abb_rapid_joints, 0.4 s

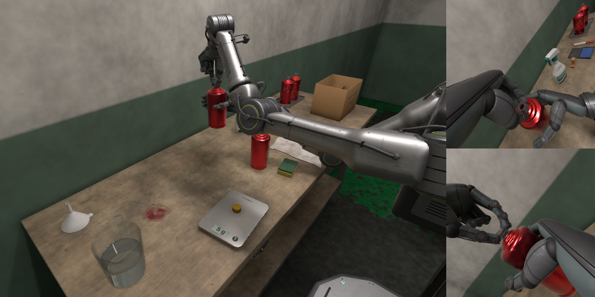R joints 47 -8 81 26 -37 68, 850 88 290, 34 94 0, 94 -34 0, 89, tips 18 0 148, 25 110 149, 5 105 149, -15 105 145, -32 109 129. L joints 82 11 59 28 -99 -5, 841 56 366, 0 0 -100, -85 53 0, 15, tips 18 -38 148, 28 -71 149, 7 -72 149, -12 -52 67, -26 -50 60. Torso joints 727. Camera 163 801 677, 56 -64 -53, -76 -65 0
T_ROB_R: MoveAbsJ [46.5,-7.8,80.9,25.7,-37.3,68.5], vmax, fine, tool0;
T_ROB_R: g_MoveTo 89.5;
T_ROB_R: Set_thumb [17.7,-0.2,147.8];
T_ROB_R: Set_index [24.8,109.7,149.0];
T_ROB_R: Set_middle [5.2,104.5,149.1];
T_ROB_R: Set_ring [-15.0,105.4,144.8];
T_ROB_R: Set_little [-32.4,108.7,128.9];
T_ROB_L: MoveAbsJ [81.8,10.5,59.3,28.4,-99.2,-5.5], vmax, fine, tool0;
T_ROB_L: g_MoveTo 15.2;
T_ROB_L: Set_thumb [17.8,-38.3,147.7];
T_ROB_L: Set_index [28.0,-71.1,149.3];
T_ROB_L: Set_middle [6.8,-71.6,148.7];
T_ROB_L: Set_ring [-12.4,-51.6,66.7];
T_ROB_L: Set_little [-26.1,-49.9,60.4];
Set_torso [726.8];

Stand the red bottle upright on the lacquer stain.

T_ROB_R: MoveAbsJ [46.5,-7.8,80.9,25.6,-37.4,68.5], vmax, fine, tool0;
T_ROB_R: g_MoveTo 114.2;
T_ROB_R: Set_thumb [17.7,-12.0,147.4];
T_ROB_R: Set_index [24.8,119.6,149.9];
T_ROB_R: Set_middle [5.2,120.6,148.9];
T_ROB_R: Set_ring [-15.0,121.4,144.9];
T_ROB_R: Set_little [-33.6,121.7,123.4];
T_ROB_L: MoveAbsJ [82.0,10.6,59.3,28.4,-99.3,-5.4], vmax, fine, tool0;
T_ROB_L: g_MoveTo 0.4;
T_ROB_L: Set_thumb [20.2,-58.6,140.7];
T_ROB_L: Set_index [26.1,-61.2,145.9];
T_ROB_L: Set_middle [6.6,-62.0,144.6];
T_ROB_L: Set_ring [-12.6,-52.0,66.4];
T_ROB_L: Set_little [-25.4,-49.4,60.6];
